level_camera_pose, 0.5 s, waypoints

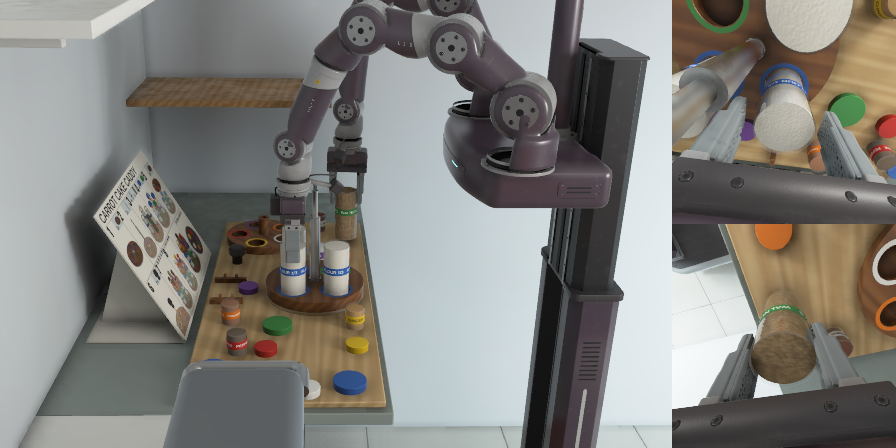R 34 671 1837, -1 100 1, -100 -1 4, 53. L -78 663 1507, -1 100 0, 2 0 -100, 72. Base. Camera 798, 0 37 93, 100 -1 0
R508668709499600501400499504053 L480666627499600500502500400072 B500500500

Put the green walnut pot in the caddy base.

R506653689499600501400499504043 L477655611500600500502500400072
